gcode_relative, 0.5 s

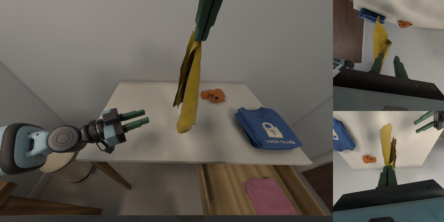R 477 -72 1240, 38 0 -92, -14 99 -6, 2. L 453 80 1005, 46 -89 -7, 89 46 -1, 31. Base. Head 0 46. Camera 201 0 1292, 70 0 -72, 0 -100 0

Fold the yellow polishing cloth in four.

T1 G91 G1 X-0.2 Y0.9 Z0.3 A1.2 B0.0 C-2.9 S4.1
T2 G91 G1 X1.6 Y-3.2 Z0.8 A0.0 B0.0 C0.5 S30.8
